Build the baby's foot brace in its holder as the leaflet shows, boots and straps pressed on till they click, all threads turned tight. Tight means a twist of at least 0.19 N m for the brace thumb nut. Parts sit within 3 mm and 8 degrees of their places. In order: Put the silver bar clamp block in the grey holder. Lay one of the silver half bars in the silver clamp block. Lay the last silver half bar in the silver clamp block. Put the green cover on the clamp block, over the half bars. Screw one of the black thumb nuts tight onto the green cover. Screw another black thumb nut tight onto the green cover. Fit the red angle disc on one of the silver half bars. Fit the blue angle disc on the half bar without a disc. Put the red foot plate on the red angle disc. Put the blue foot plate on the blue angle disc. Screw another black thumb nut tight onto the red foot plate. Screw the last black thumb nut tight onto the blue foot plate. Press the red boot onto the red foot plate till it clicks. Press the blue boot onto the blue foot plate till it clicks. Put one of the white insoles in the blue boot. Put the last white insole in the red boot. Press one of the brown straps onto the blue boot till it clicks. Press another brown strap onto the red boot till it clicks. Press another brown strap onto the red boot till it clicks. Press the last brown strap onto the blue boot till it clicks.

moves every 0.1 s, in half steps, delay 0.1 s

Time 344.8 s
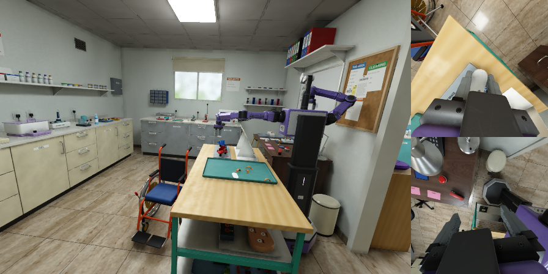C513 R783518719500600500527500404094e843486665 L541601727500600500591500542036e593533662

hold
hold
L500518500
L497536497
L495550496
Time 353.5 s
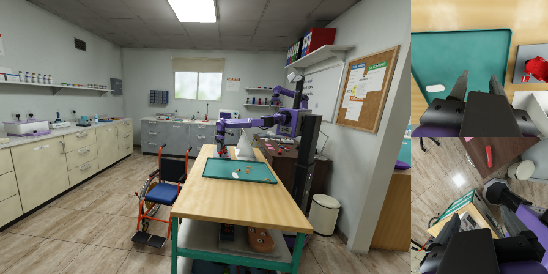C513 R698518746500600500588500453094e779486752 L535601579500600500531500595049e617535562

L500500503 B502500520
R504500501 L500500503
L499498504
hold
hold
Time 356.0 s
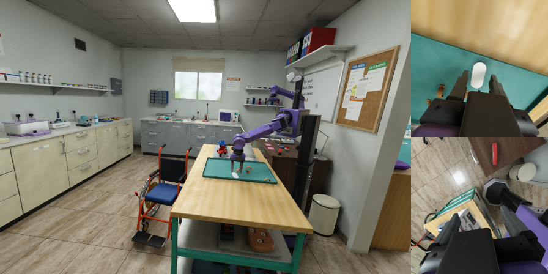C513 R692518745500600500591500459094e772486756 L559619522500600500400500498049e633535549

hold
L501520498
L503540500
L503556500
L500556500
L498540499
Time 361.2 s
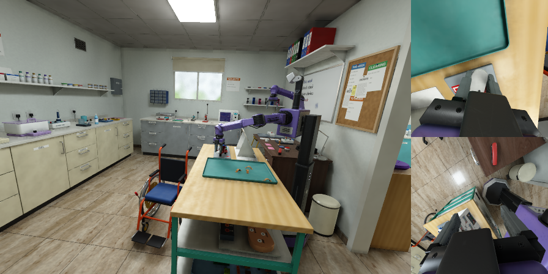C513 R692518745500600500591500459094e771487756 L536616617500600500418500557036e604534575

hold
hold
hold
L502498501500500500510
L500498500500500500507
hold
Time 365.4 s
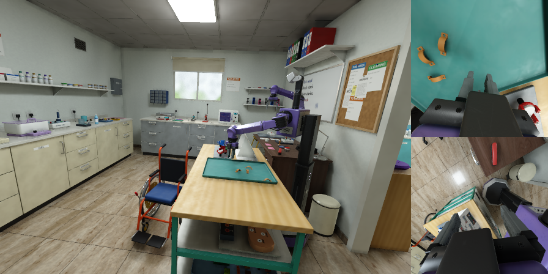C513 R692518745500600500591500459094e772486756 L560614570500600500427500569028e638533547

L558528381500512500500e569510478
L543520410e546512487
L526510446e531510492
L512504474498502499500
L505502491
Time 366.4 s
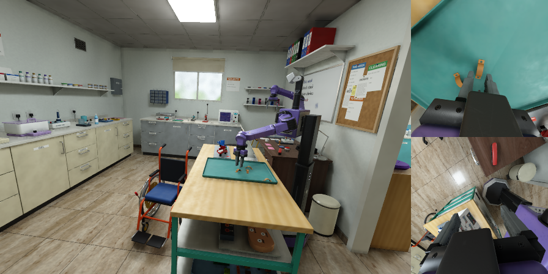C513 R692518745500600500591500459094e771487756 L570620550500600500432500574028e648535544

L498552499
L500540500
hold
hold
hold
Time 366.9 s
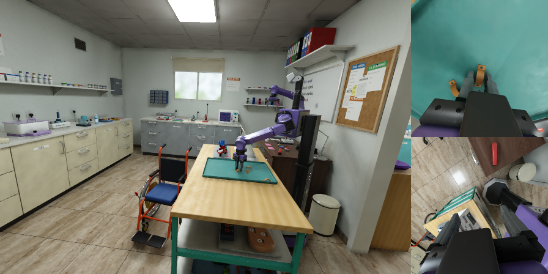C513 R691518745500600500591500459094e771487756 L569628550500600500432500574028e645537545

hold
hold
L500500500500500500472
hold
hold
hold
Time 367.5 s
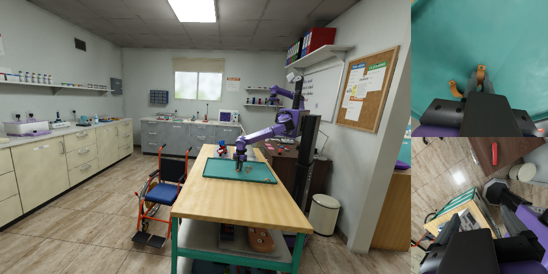C513 R691518745500600500591500459094e771487756 L569628550500600500432500574015e645537545

L499490504500506500500
L498476511500514500500
L495462533500538500500e510498498
L493452563500568500500e503502500
L488448590500596500500e496502502
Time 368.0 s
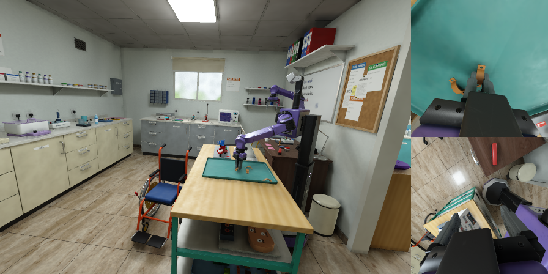C513 R691518745500600500591500459094e771487756 L569625552500600500441500581016e646536544

L487452607500614500500e482504506
L486456615500622500500e475504508
L486458620500624500500e467506511
L485458622500624500500
L485458624500624500500
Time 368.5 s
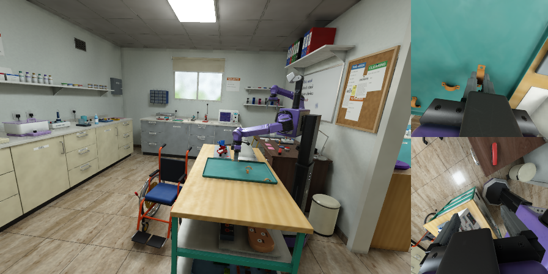C513 R692518745500600500591500459094e772486756 L566615573499600500514500599016e643537545

L485458627500624500500
L485456634500626500500
L483456639500626500500
L484454644500626500500
L483454649500622500500
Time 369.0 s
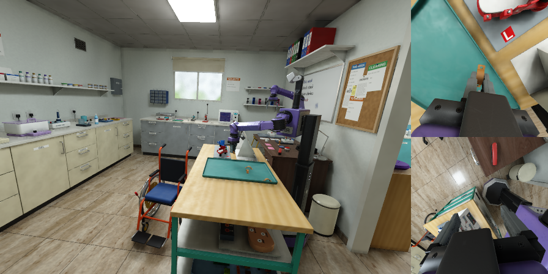C513 R692518745500600500591500459094e772486756 L563607599500600500584500554016e632536550

L482454653500618500500
L482464656500612500500
L482476659500606500500
L482488662500600500500
L481496663502592501500
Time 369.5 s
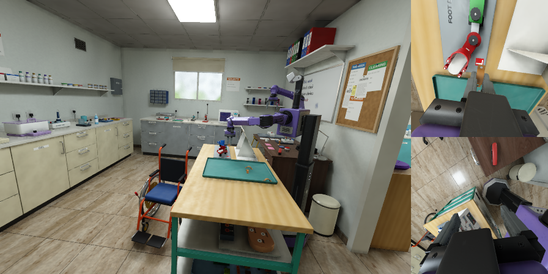C513 R692518745500600500591500459094e772486756 L560600629500600500598500478016e614533563

L481498663502582501500
L481500663502572501500
L481500663502564501500
L481500663502558501500e451490643
L481500663502550501500e463500647
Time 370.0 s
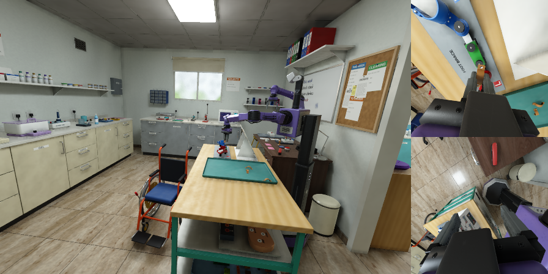C513 R692518745500600500591500459094e772486756 L555599665501600499570499428016e595527593

L483500664502544501500e475506655
L482502662502538501500e488514658
L482504659503534500500
L483510639502528501500
L488514609503522503500
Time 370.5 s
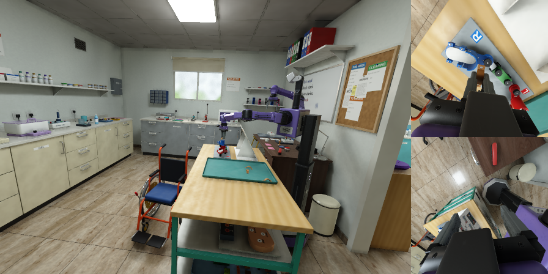C513 R692518745500600500591500459094e771487756 L552600696501600499547499412016e593530625

L492518570
L494512534503506503500
hold
hold
hold
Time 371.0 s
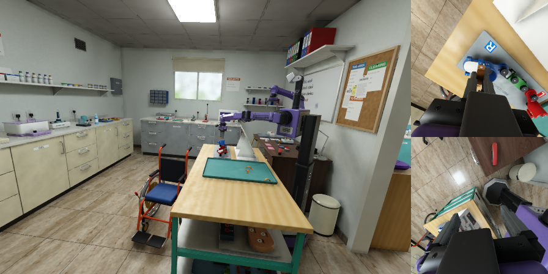C513 R692518745500600500591500459094e771487756 L551602705500600500542500409016e595532635

L500500500
hold
L500504500
L497510500
L496518499
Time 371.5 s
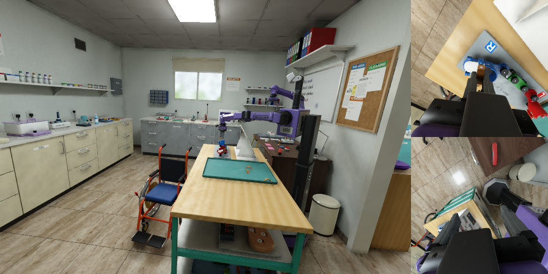C513 R692518745500600500591500459094e771487756 L551602705500600500542500409016e595532635

L497526500
L498532499
L500532500
L500524500
hold
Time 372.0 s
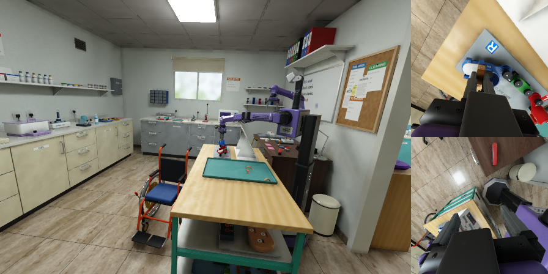C513 R692518745500600500591500459094e771487756 L550607705500600500542500409016e596534636

hold
hold
hold
hold
L500510500
L500518500
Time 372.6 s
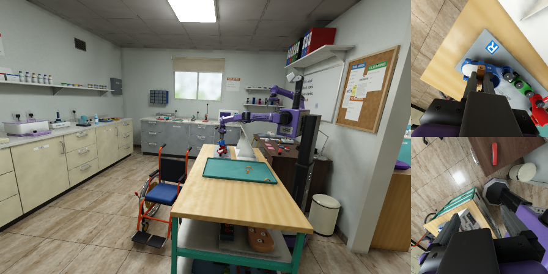C513 R692518745500600500591500459094e771487756 L550608705500600500542500409016e596535637

L500524500
L500530500
hold
hold
hold
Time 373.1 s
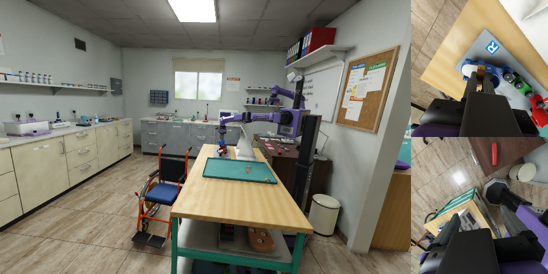C513 R693518744499600500591501459094e772487756 L550609705499600501542501409016e596535637

L498518499
L498506499
L498498499
L500490500
hold
L500490500
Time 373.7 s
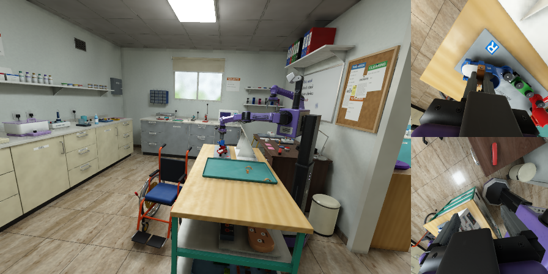C513 R691518745500600500591500459094e772487756 L550609705500600500542500409016e596534636

hold
hold
hold
L502496501498500499500
hold
L502496501
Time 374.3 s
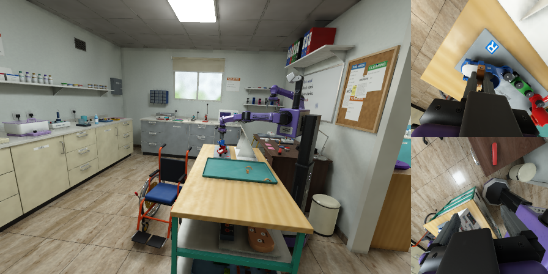C513 R691518745500600500591500459094e771487756 L550608705500600501542501409016e596534636

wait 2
L502500501
L504504501500502500500
L504506501
hold
L502500501498502499500
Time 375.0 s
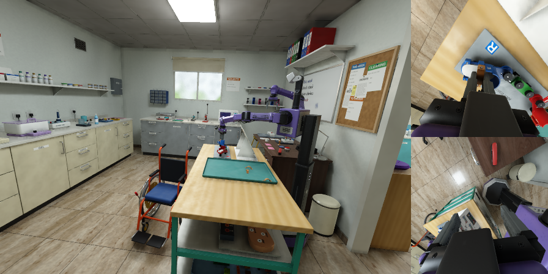C513 R691518745500600500591500459094e771487756 L550609705500600501542501409016e596534636

hold
hold
hold
hold
L503498500500502500513
hold
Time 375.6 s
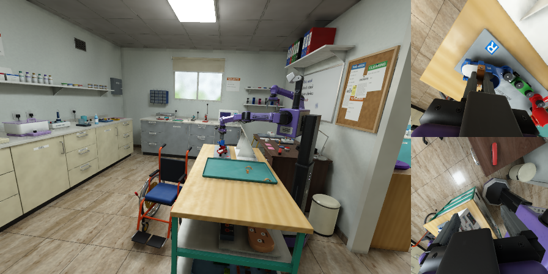C513 R691518745500600500591500459094e771487756 L550609705500600500542500409028e596534637

L501500498
hold
L500492500
L500478500e498496496
L500462500e497492492
L500454500
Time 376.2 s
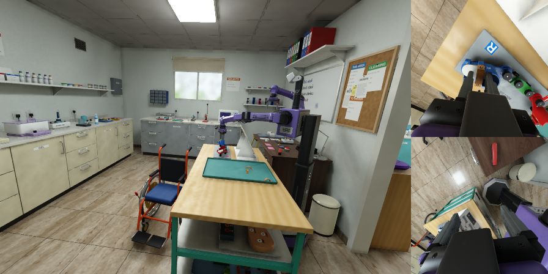C513 R691518745500600500591500459094e772486756 L551607705500600500541500409029e595533636

L498460499
L498474499
hold
hold
hold
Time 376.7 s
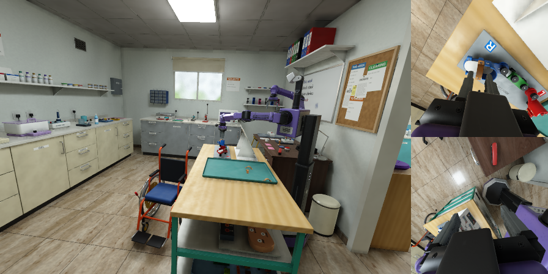C513 R692518745500600500591500459094e771487756 L550601705500600500541500409029e595532635

hold
B500500501
B499500509
B498500525
L498500496 B496500543
R497498495 L498500493501498498500 B494500557
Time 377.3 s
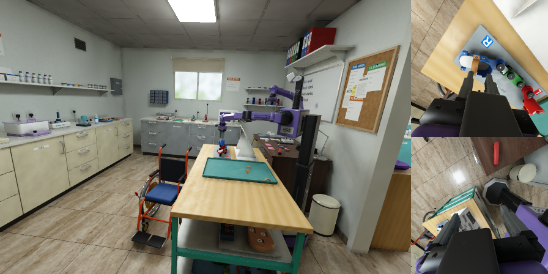C513 R688518744500600500593500463094e769487757 L549601697500600500545500411029e596532631

R495498493 B493500566
L500498494 B493500570
B493500568
B494500560
B496500547
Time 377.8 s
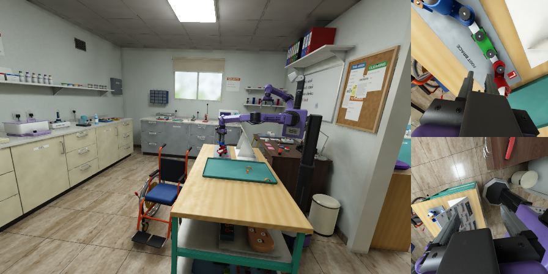C513 R667518729500600500599500487094e740486764 L544601649501600501567500425029e607532596

L502500504 B497500530
hold
R503502505 L502500507
hold
hold
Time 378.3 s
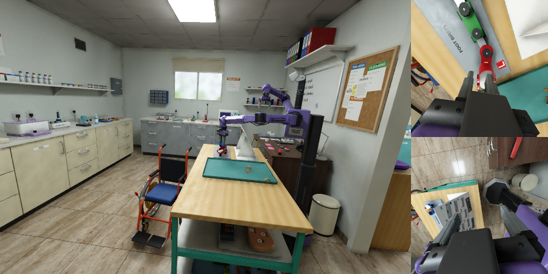C513 R663518726500600500600500493094e735487764 L545601640501600501570500429029e611532589

hold
hold
R500498497
hold
hold
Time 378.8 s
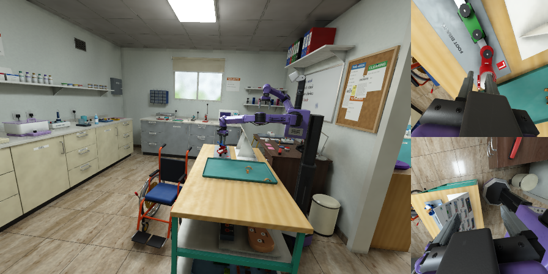C513 R664518726500600500600500492094e735487764 L545601640501600501570500429029e611532590

hold
hold
L501500496
L510500479500496500500
L521500457500492500500
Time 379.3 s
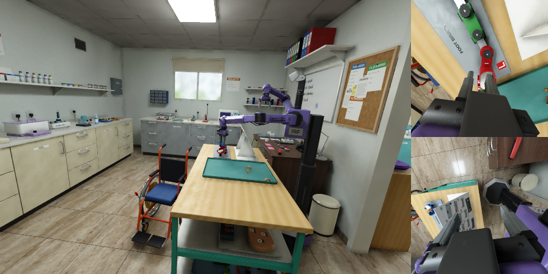C513 R664518726500600500600500492094e735487764 L545601639501600501571500429029e611531589

L537500421500484500500
L551500388500478500500
L562504363500472500500
L570510352501470498500e558498350
L571522350501468498500
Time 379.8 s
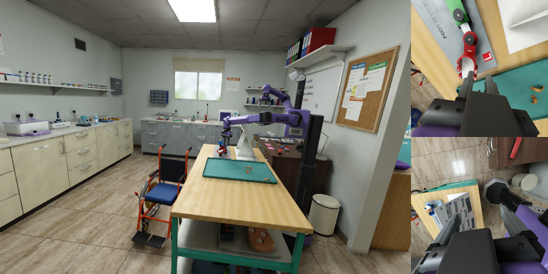C513 R664518726500600500600500492094e735487764 L553601622499600500579501438029e614528571

L571530350500468497500
L571538350498470499500
L571540350498470499500
L571542350500470497500
L571542350500470497500
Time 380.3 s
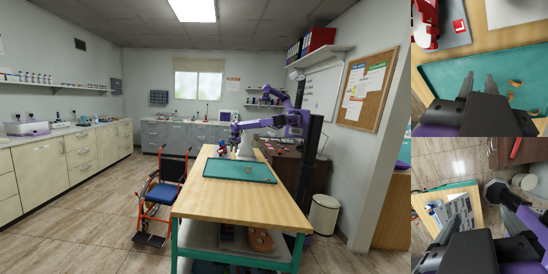C513 R664518726500600500600500492094e735486764 L567607592499600501590501456029e630530545

L571540350500470497500
L570540352498470499500
L569540356498470499500
L566540362498472499500
L555532384500476500500
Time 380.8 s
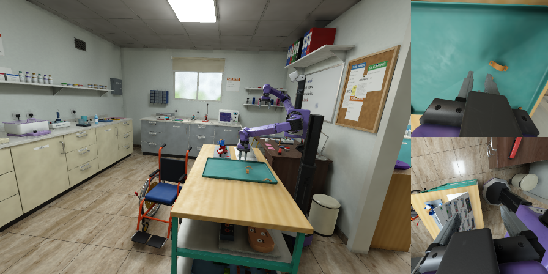C513 R664518726500600500600500492094e735486764 L580615563500600501597500475029e650533530

L542524412500482500500
L524512447
L512506474498494499500
hold
hold
